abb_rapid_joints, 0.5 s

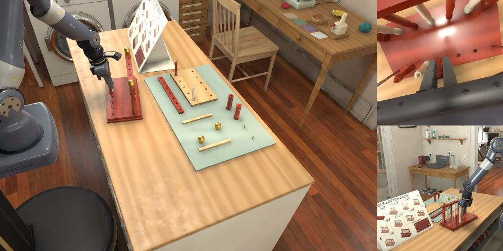R joints -32 34 106 -18 31 58, 428 188 93, 23 -5 -97, -19 -98 0, 12. Torso joints 575. Base. Camera 288 -871 891, 31 63 -71, 91 -40 4
MoveAbsJ [-31.9,34.3,105.9,-18.1,31.0,57.8], vmax, fine, tool0;
g_MoveTo 12.4;
Set_torso [575.3];
Set_base [0.0,0.0,0.0];

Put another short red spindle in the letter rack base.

MoveAbsJ [-32.0,35.3,106.0,-19.6,29.9,59.8], vmax, fine, tool0;
g_MoveTo 0.2;
Set_base [0.0,0.1,0.0];
